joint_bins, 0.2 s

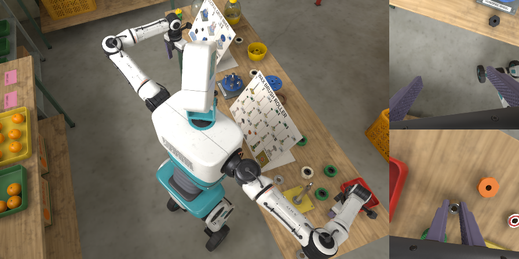R joints 101 99 -118 97 -94 74 -81, 309 -574 25, 0 0 -100, -99 17 0, 21. L joints 3 110 4 108 111 -90 18, 355 455 240, 0 0 -100, 0 -100 0, 128. Torso joints 380. Base. Camera -318 -408 1313, 34 40 -85, 70 -71 -5

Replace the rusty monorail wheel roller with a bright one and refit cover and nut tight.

129 129 130 129 128 130 128 20 128 128 128 128 128 128 128 255 128 128 128 128
